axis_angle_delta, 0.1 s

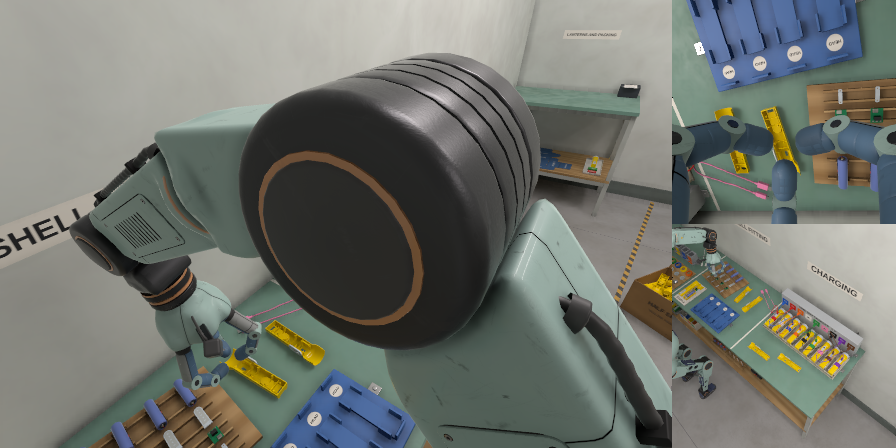R 475 -66 233, -21 -18 -96, 73 63 -28, 19, tips 0 -17 132, 15 9 133, -15 9 132. Base. Camera 150 123 679, 47 -70 -53, -84 -54 -4

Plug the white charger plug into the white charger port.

position: 0.0 -0.1 0.0; gripper: 1.9; thumb: 0.0 0.0 0.0; index: 0.0 0.0 0.0; middle: 0.0 0.0 0.0
base: 0.7 3.4 -0.3
